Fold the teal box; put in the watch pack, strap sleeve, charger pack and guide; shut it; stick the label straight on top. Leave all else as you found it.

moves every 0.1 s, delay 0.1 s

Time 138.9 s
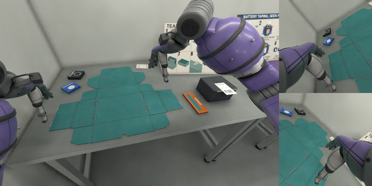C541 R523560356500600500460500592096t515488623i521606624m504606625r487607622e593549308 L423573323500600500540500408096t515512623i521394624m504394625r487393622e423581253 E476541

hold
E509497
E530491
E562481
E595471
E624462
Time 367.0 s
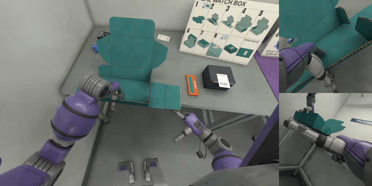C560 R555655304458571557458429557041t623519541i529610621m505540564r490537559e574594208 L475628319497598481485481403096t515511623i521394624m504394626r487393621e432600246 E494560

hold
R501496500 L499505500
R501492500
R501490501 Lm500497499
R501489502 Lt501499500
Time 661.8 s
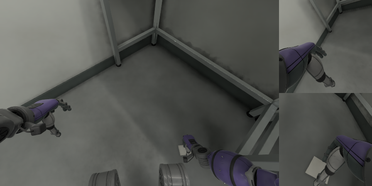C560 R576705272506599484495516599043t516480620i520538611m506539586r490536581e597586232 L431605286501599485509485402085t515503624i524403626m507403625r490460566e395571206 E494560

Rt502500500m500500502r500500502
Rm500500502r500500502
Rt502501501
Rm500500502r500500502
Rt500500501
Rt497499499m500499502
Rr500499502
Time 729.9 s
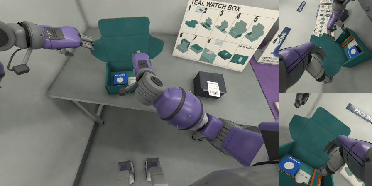C560 R502598344491584553486446583057t515511625i524582625m506583625r490541566e578594269 L448575344495584554405513471060t515491624i524415626m507416625r490460566e390563257 E494560

R512483501503485496500 L499500507499506503500t500492500i499502500m500503500r500500499
R513483501503485496500 L499500506500506503500t500499500i500502500m500501500r500499500
R512484501502485496500 L500500506500506504500t500495500i500503500m500503500r500500499
R512485501502485495500 L500500506500506504500t500502500m500499500r500500501
R513488503502485493500 L499500506500506504500t500502500
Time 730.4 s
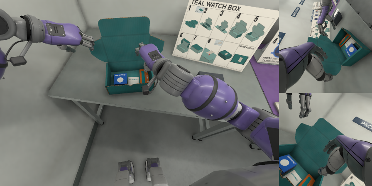C560 R508589344483583553461445574057t515511625i524582625m506583625r490541566e593584273 L448575347495584554402507481054t515487624i524417626m506418625r490459566e391562261 E494560

R513491505502485492500 L498500506500506504500m500499500
R512493506501486491500 L499500506500506504500
R513493507501486490500 L499501506499506504500
R513493507502486490500 L499500507500505503500
R513493507502486490500 L499499506500505503500
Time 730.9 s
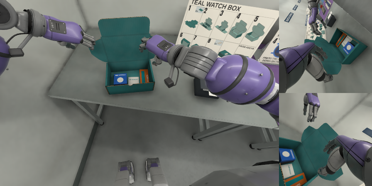C560 R515584347483584551432452556057t515511625i524582625m506583625r490541566e608563277 L447575351495584554400499493056t515489624i524418626m506417625r490460567e394561267 E494560

R513492507501487490500 L499500505500506504500
R512492506501487491500 L499500506500506504500
R513492506501486490500 L499501507500506504500
R513493507501486490500 L500500507499506504500
R513493507501486490500 L500502506499506504500
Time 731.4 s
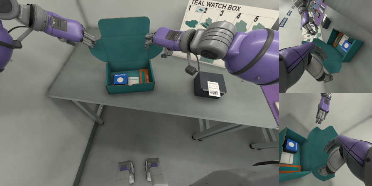C560 R521580350486586550415464537057t515511625i524582625m506583625r490541566e613550280 L447575354496584555400493503056t515489624i524418626m506417625r490460567e396559271 E494560

R512493506501486491500 L501503505500506504500
R511494507502487490500e501484505 L501504504500506504500
R508496509503488490500 L502503505500506504500
R506498510503488491500 L502504505499506504500
R506499510503488491500 L501504505499506504500
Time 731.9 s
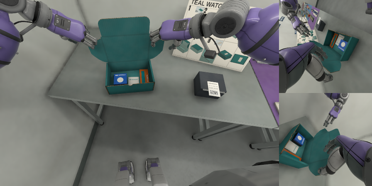C560 R528577355490586550402481512057t515511625i524582625m506583625r490541566e614541283 L447577357496584555402485516056t515489624i524418626m506417625r490460567e399558277 E494560

R507498510503488490500 L501503505500506504500r500500499
R507498510503488490500 L502503504500506504500
R507499509503489491500 L502504504500506504500
R506499509503489491500 L502504505500506504500
R507499509503489490500 L502503505500506504500
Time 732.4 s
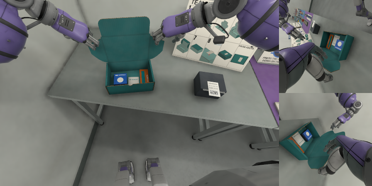C560 R532576360493585553401499489057t515511625i524582625m506583625r490541566e610540288 L448579360496584555406478527056t515489624i524418626m506417625r490460566e403557281 E494560

R506499510502488491500 L502503505499507505500
R501502510502489492500 L502504504499506505500
R496506510501489492500 L502503504500506504500
R494508509501489492500 L501504504500506504500
R493509509501489492500 L501504504499506504500
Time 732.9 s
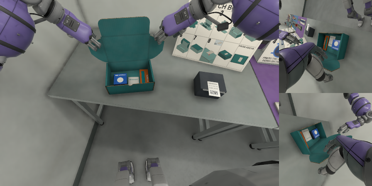C560 R533577365495584554406515468057t515511625i524582625m506583625r490541566e604540295 L449581362496584555412470538056t515489624i524418626m506417625r490460566e406555286 E494560

R493509509501490493500 L502503504499506504500
R493508509501490493500 L503503505500506504500
R493508508501489493500 L503504505500506504500
R494509508500490493500 L502504504500506504500
R497506505500494495500e490496508
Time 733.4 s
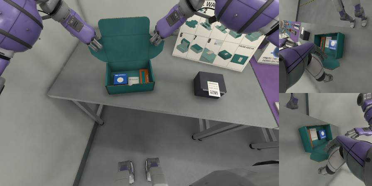C560 R529581370495584555416526452057t515511625i524582625m506583625r490541566e597540301 L450583364495584554419465547056t515489624i524418626m506417625r490460566e409554289 E494560

L501501501500502501500
hold
L500499499500500500500
hold
R499500500 L500501500
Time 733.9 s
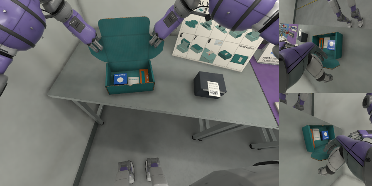C560 R529583371496584554420530448057t515511625i524582625m506583625r490541566e594539303 L451583365496584555422463550056t515489624i524418626m506417625r490460566e410553290 E494560

R498501500 L502502501
R497502500 L504503501
R497503501 L504504501
R496503501 L504505501
R496503500 L503505501
